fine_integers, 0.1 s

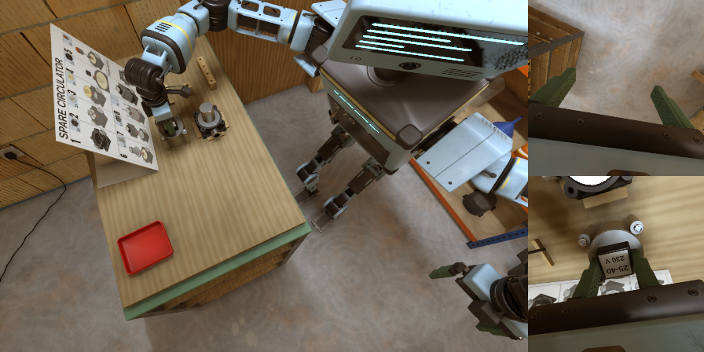R 572 -366 105, 0 1 -100, 20 98 1, 44. L 307 463 232, 0 0 -100, 0 100 0, 110. Base. Camera 646 215 838, -26 -32 -91, -81 59 3
57227,-36556,10506,-3102,-31247,-96,4380,30742,46265,23179,-1,31399,13,11000,0,0,0

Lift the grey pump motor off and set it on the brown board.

57132,-36467,10085,-3100,-31243,-89,3373,30676,46306,23134,3,31399,5,11000,-11,-7,-3
